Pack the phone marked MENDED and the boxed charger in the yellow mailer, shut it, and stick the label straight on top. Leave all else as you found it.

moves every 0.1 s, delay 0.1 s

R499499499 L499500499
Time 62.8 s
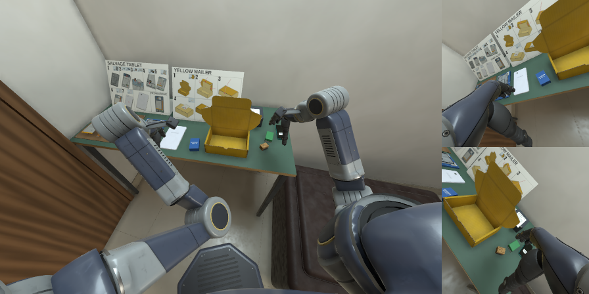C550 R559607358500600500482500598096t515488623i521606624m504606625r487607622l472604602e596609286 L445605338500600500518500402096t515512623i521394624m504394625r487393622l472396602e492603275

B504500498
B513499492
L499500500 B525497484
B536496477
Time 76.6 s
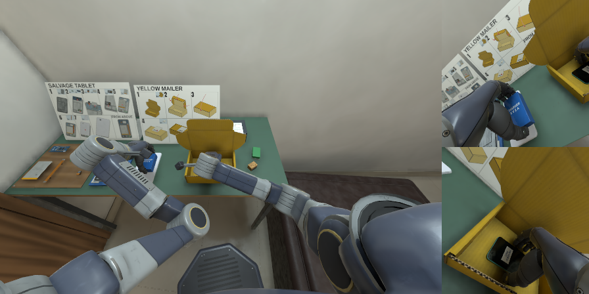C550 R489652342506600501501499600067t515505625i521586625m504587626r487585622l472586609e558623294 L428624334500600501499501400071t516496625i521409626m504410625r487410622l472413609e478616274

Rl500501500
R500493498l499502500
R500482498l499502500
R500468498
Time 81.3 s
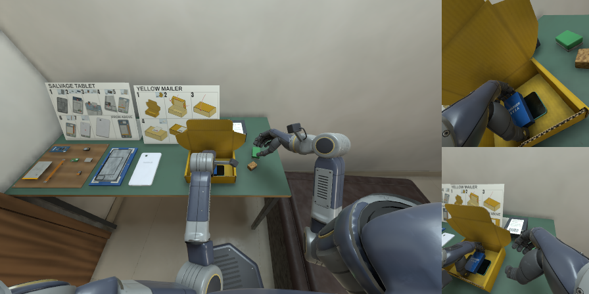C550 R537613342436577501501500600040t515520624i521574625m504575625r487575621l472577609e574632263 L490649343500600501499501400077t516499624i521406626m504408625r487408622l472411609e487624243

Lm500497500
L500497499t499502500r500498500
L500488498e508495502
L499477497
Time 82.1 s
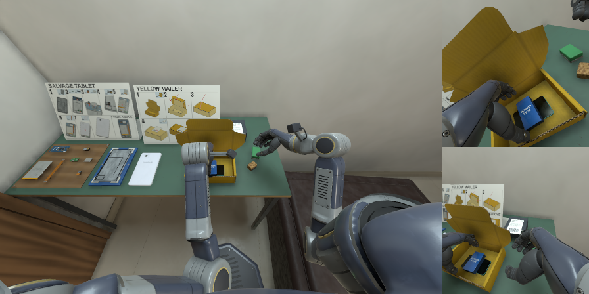C550 R537613342436576501501500600040t515520624i521574625m504575625r487575621l472577609e574632263 L487632341504600501500501400084t515503624i521404626m504404625r487403622l472403606e492620246

L449483490501497484500e498495520
L448484495501497483500e497491532
L448485499501497483500e493487543
L448486501500497484500e487484549
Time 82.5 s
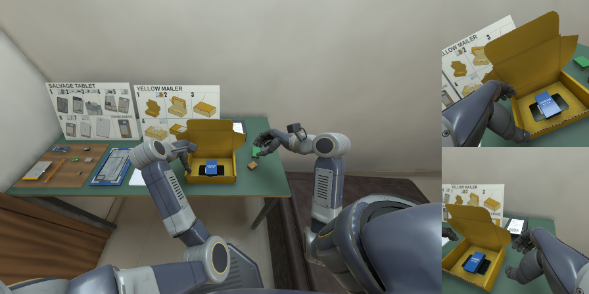C550 R537613342436577501501500600040t515520624i521574625m504575625r487575621l472577609e574632263 L467625338527596504505502400084t515503624i521404626m504404625r487403622l472403606e491617255

L448486503500497484500e479481553
L447487505501497483500e472479553
L448487506501497484500e465478550
R499499499 L451488507501497485500
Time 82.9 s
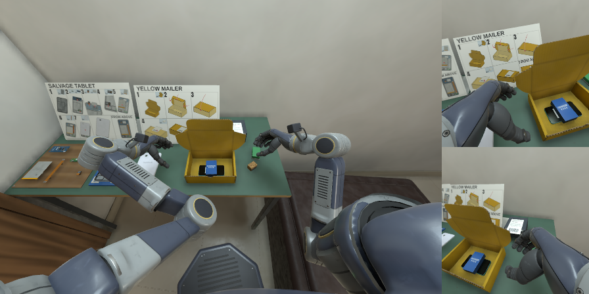C550 R537613342436577501501500600040t515520624i521574625m504575625r487575621l472577609e574632263 L445619340550586506510501400084t515503624i521404626m504404625r487403622l472403606e483609278

L461490506501497488500
L472493504501498491500
L486496501
L496498499500499499500
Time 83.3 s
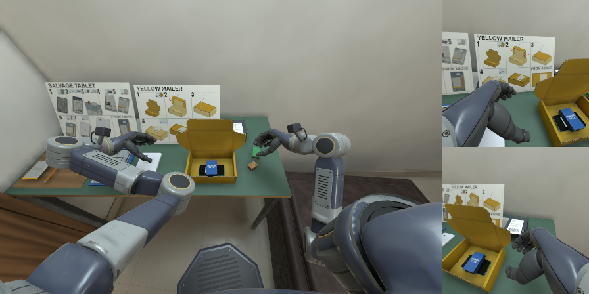C550 R537613342436577501501500600040t515520624i521574625m504575625r487575621l472577609e574632262 L431615343564577509513500401084t515503624i521404626m504404625r487403622l472403606e468602292

L500499499
hold
B499501499
B492505490
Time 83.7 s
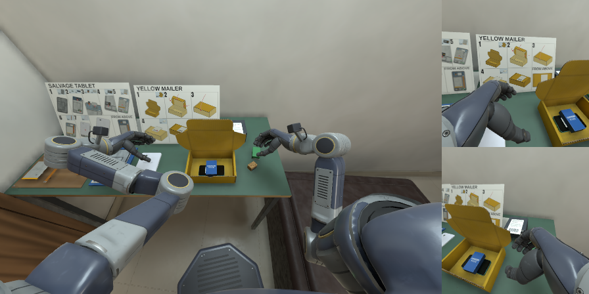C550 R537613342436577501501500600040t515520624i521574625m504575625r487575621l472577609e574632263 L430614343564577509513500401084t515503624i521404626m504404625r487403622l472403606e467602292

B480513475
B468522460
B461527451
B461526451
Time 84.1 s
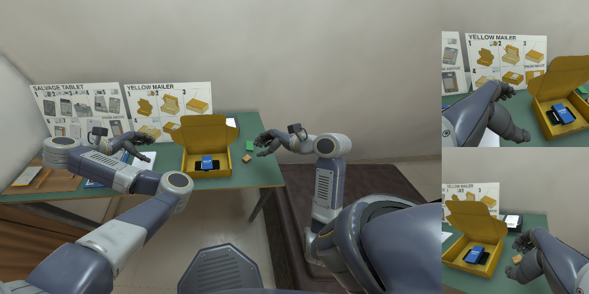C551 R537613341436576500501500600040t515520624i521574625m504575625r487575621l472577609e573632265 L430614342563577509513500401084t515503624i521404626m504404625r487403622l472403606e466602293

B468521460
B480514475
hold
hold
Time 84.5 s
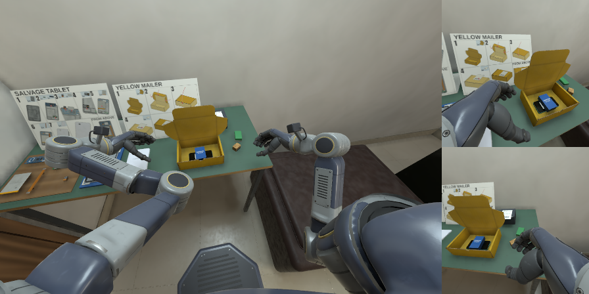C550 R537612343436577501501500600040t515520624i521574625m504575625r487575621l472577609e574632265 L430614344564577509514501401084t515503624i521404626m504404625r487403622l472403606e468602295

hold
hold
hold
hold
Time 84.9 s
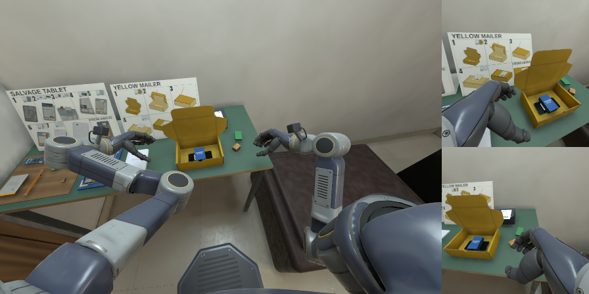C551 R537613342436577500501500600040t515520624i521574625m504575625r487575621l472577609e574632262 L430615343563577509514500401084t515503624i521404626m504404625r487403622l472403606e467602292

hold
hold
hold
hold
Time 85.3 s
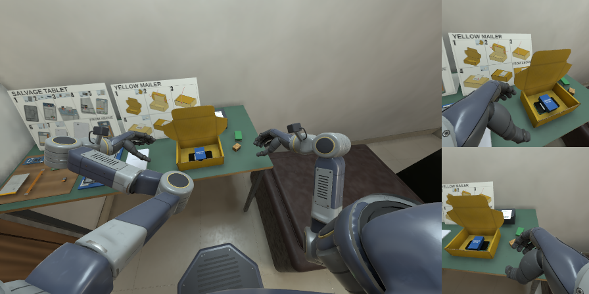C550 R537613342436577501501500600040t515520624i521574625m504575625r487575621l472577609e574632263 L430615343564577509514500401084t515503624i521404626m504404625r487403622l472403606e467602292

Le497505498
Le491517491
Le484526485
Le481527483
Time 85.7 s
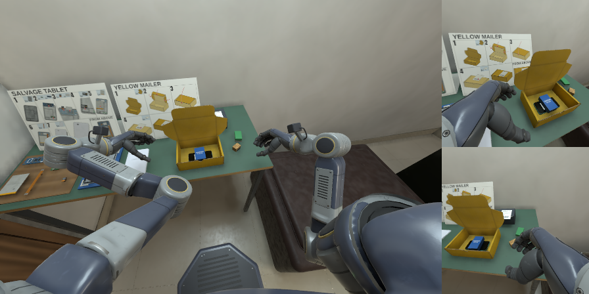C550 R537613342436577501501500600040t515520624i521574625m504575625r487575621l472577609e574632263 L430614343563577509514500401084t515503624i521404626m504404625r487403622l472403606e466605291

Le480525482
Le479523482
Le478521482
Le477518482
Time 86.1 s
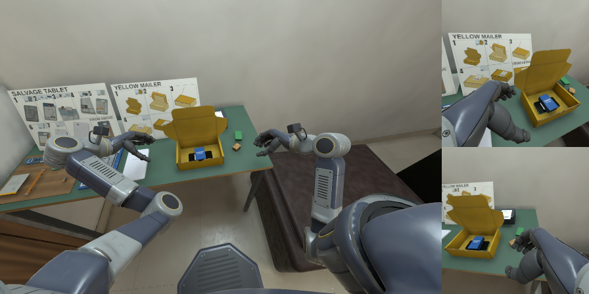C550 R537613342436577501501500600040t515520624i521574625m504575625r487575621l472577609e574632263 L430614343563577509513500401084t515503624i521404626m504404625r487403622l472403606e457616283

Le477516483
Le477514483
Le477512483
Le478509484
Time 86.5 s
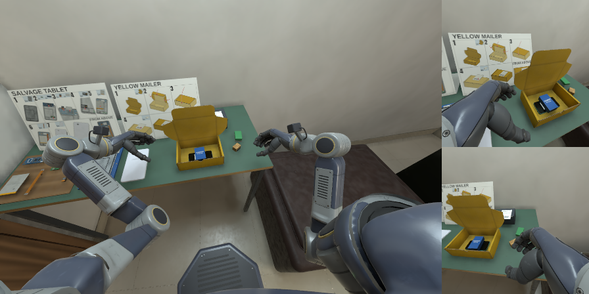C550 R537613342436577501501500600040t515520624i521574625m504575625r487575621l472577609e574632263 L430614343563577509513500401084t515503624i521404626m504404625r487403622l472403606e447623275

Le478508485
Le478506485
Le479505485
Le479503486
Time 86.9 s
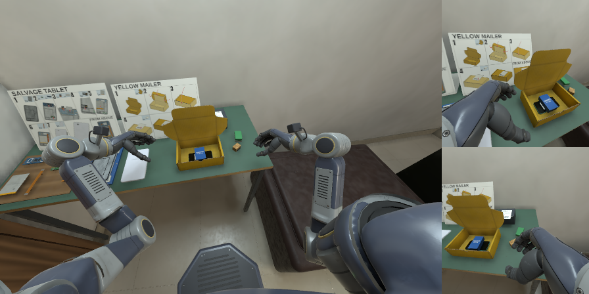C550 R537613342436577501501500600040t515520624i521574625m504575625r487575621l472577609e574632263 L430615343563577509513500401084t515503624i521404626m504404625r487403622l472403606e437627269

Le479502487
hold
Le494500497
hold
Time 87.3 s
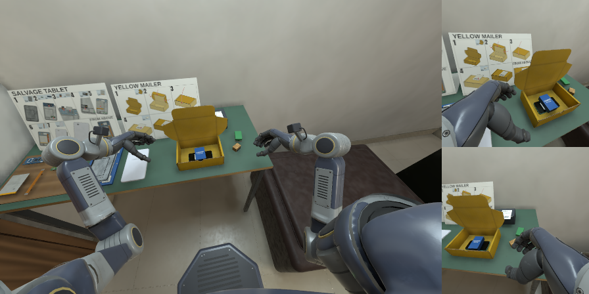C550 R537613342436577501501500600040t515520624i521574625m504575625r487575621l472577609e574632263 L430615343564577509514500401084t515503624i521404626m504404625r487403622l472403606e430628264

hold
hold
R498497511t500505500i500495500m500495500r500495500l500496500 Lt500492500i500508500m500509500r500508500l500507503
R495495524500499501500 L500499500t500488500i500511500m500512500r500512500l500511503
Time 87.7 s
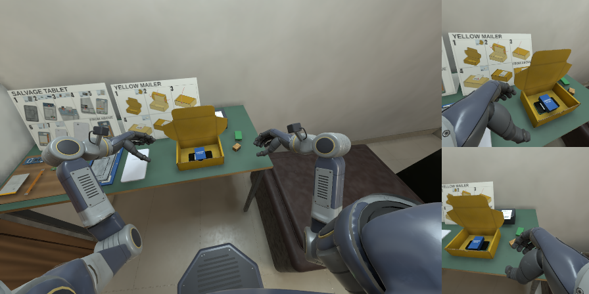C550 R537613342436577501501500600040t515520624i521574625m504575625r487575621l472577609e574632263 L430615343564577509514500401084t515503624i521404626m504404625r487403622l472403606e429628263

R491494537500498503500m500495500r500495500l500496500 L497497508500500499500t500488500i500511500m500512500r500512500l500511503
R489493547500497504500t500499500i501500500m500499500r500496500l500496500 L493495518501499497500t500489500i500511500m500512500r500512500l500512501
R485492551500497505500t500504500i500498500m500499500 L490492530501499494500t500489500i500511500m500512500r500512500l500511500
R483493550500497506500t500502500m500498500 L488490538501499492500t500490500i500512500m500512500r500512500l500510499
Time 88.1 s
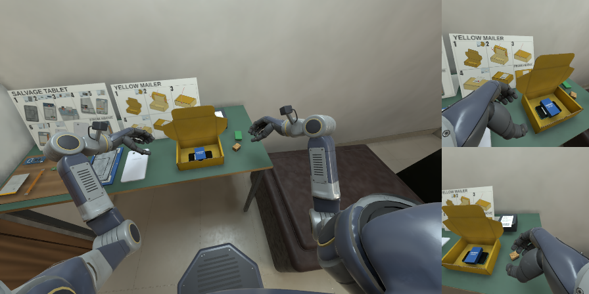C550 R533610360432574497497501600031t515524624i521570625m504570625r487569621l472571609e581626275 L428613349566574510514500401054t515489625i521419626m504420625r487419622l472418610e427626266

R479495549500495507500m500499500e501478537 L490490543502498491500t500490500i500512500m500511500r500511500l500510499
R475497547500494509500t500506498i500496499m500497499e496478536 L494491543502498490500t500490500i500506500m500505500r500505500l500505500
R471500542500493511500t500502500i500499500m500499500 L503496537502498489500t500501500i500502500m500501500r500504500l500504500
R468504535500493512500t500505499i500498500m500499500 L512502528503497489500t500496499i500504499m500502500
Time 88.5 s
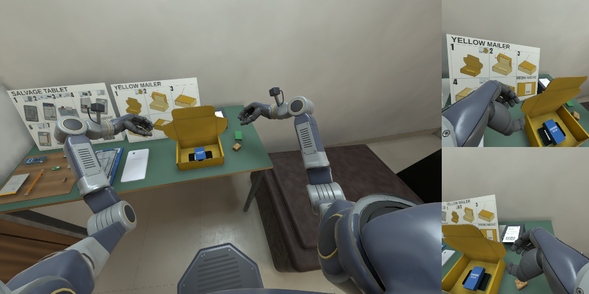C550 R523608381425565490488501599024t515529623i521566625m504568625r487568621l472570609e582616292 L425609367576564512516500401030t515477625i521431626m504431625r487430622l472429609e424618277

R468510519500495508500t500506499i500497500m500499500 L519510517t500497500i500502500m500502500
R471515503t500497501i500501500m500500501 L522514507501499498500t500495500i500503500m500501500
R476516496m500500501 L521514502t501492498i500504499m500501499
R480514494m500501500 L517511501t500499500i500499500m500500501
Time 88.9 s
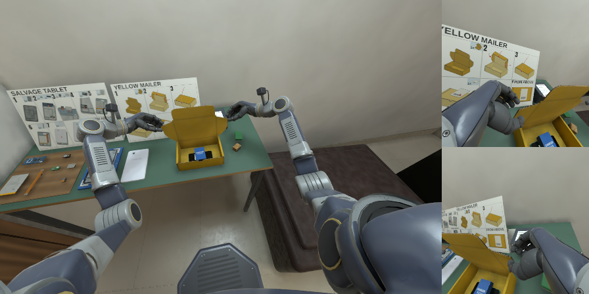C551 R510613388420558485481500598021t515531624i521565625m504567626r487568621l472570609e575613300 L434613374581557514518500402026t515474624i521434626m504433625r487432622l472430609e427618278

R489508496 L510506501t500501500i500498500m500500501
R496503498
R500500499500500501500 Lm500500499
R500499499 Lm500500499
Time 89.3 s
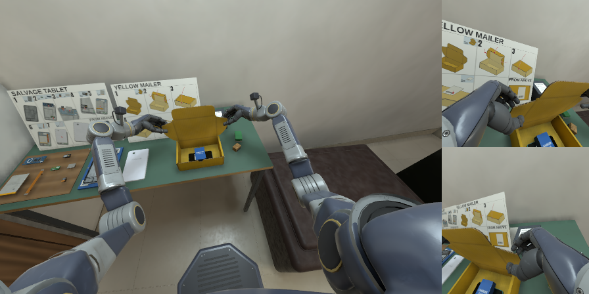C550 R506616387420558485482500598026t515527625i521567625m504568625r487568621l472570609e572615298 L438616375581557515518500402026t515473624i521433625m504433626r487432622l472430609e430620277

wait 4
R501499499
hold
hold
hold
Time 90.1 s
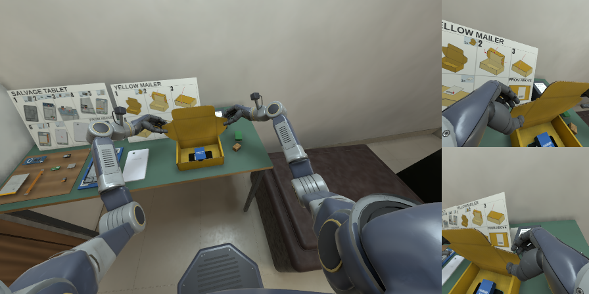C550 R506616387419557485482500598026t515527625i521567625m504568625r487568621l472570609e572615298 L437616375581557515518500402026t515473624i521433625m504433625r487432622l472430609e430620277

Rt500506500i500496500m500495500r500495500l500495500 Lt500496500i500505500m500504500r500505500l501505500
hold
Rt500506500i500496500m500495500r500495500l500494500 Li500505500m500504500r500505500l500505500
Rt500505500i500496500m500495500r500495500l500494500 Lt500497500i500505500m500504500r500505500l500504500
Rt500505500i500496500m500495500r500495500l500494500 Lt500497500i500505500m500504500r500505500l500504500
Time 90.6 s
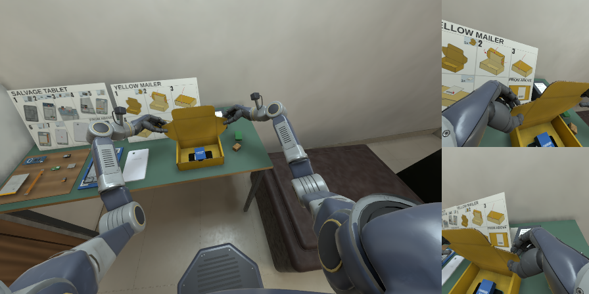C550 R506616387419557485482500598016t515533625i521563625m504563625r487563621l472564610e572615298 L437616375581557515518500402017t515470624i521438625m504437625r487437622l472436609e430620277

Rt500505500i500496500m500495500r500495500l500494500 Lt500497500i500505500m500504500r500505500l500504500
Rt500505500i500496500m500495500r500495500l501494500 Lt500496500i500505500m500505500r500506500l500504500
Rt500505500i500496500m500495500r500495500l501494500 Lt500496500i500505500m500505500r500506500l500504500
Rt500505500i500495500m500495500r500495500 Li500506500m500505500r500506500l500504500
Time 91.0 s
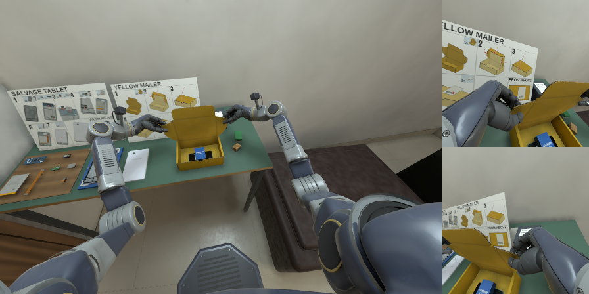C550 R506616387419557485482500598004t515538625i521558625m504556625r487556622l472557610e572615298 L437616375581557515518500402008t515466624i521444626m504442625r487444622l472441609e430620277

Rt500502500i500495500m500495500r500495500 Lt500496500i500505500m500505500l500505500
Ri500495500m500500499r500499500 Lt499496500i500503499m500505500l500505500
Rt500507498i500499499m500498499r500499499l500497500 Lt499498500i500501499
Rt501516494i500496498m500497498r500498499 Lt500493498i499506498m500501499r501505499l500505500
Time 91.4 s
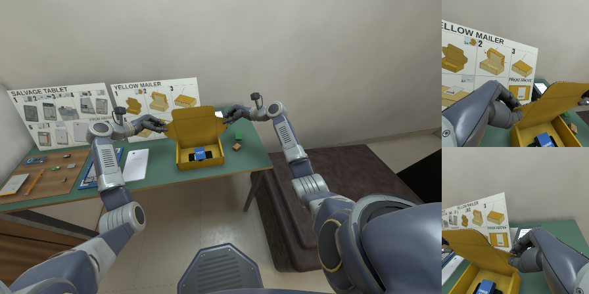C550 R506616387419557485482500598001t515538626i521553626m504554626r487553622l473553610e572615298 L437616375581557515518500402001t515463625i521448626m504448626r487448622l472446609e430620277

Rt502523491i499492496m500494498r501497499 Lt502485494i499510497m500502498
Rt502524490i499490496m500493497 Lt502479491i499513495m500504497r501504498
Ri499489496r501496498
R500500498500502500500 L500499497500497500500t502479492i499514494m501505498
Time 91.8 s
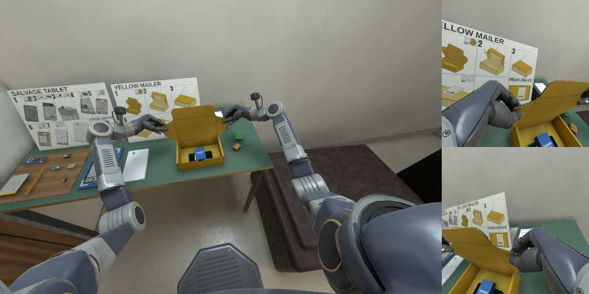C550 R506616387419557485482500598000t515541625i521554625m503554626r488553622l473551610e572615298 L437616375581557515518500402000t516461624i521449626m504448624r487450622l472451609e430620277

R500500496500506500500t502522491 L501499496500493500500t502480492
R501500494500509500500i499489495r500497499 L502499494500490500500
R501500492500512500500 L503499492500487500500m500504498
R500500492500514500500e501512484 L504500492500485500500
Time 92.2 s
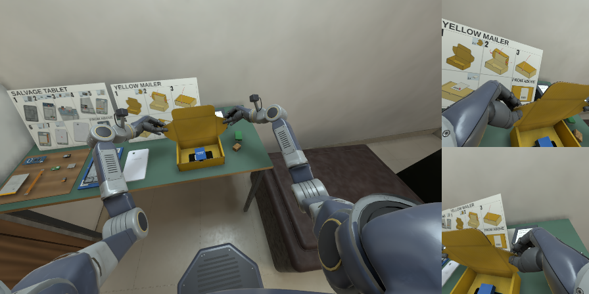C550 R506616386418557493492500600000t515541625i521554625m503554626r487553622l473551610e572618295 L438616374578557524529500404000t516462624i524449626m505449625r488449622l472451609e432623274

R500500492499515500500 L504500492500485500500
R499500492499514500500 L505500493500485500500
R498500492500514500500 L505500493499484499500
R498500491500514500500 L506500492499484499500
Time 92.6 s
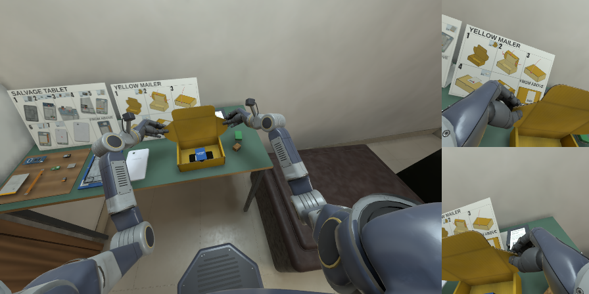C550 R506615384419557511514500599000t515541625i521553625m503554626r487553622l473551610e571623288 L438616371570558542551501414000t516462624i524450625m504448625r487448622l472451609e438629266

R497500491500514500500 L507500492500485500500
R497501491500514500500 L508500492500485500500
R496501490499514501500 L510501491500485500500
R495501489499514501500 L511501491500485499500
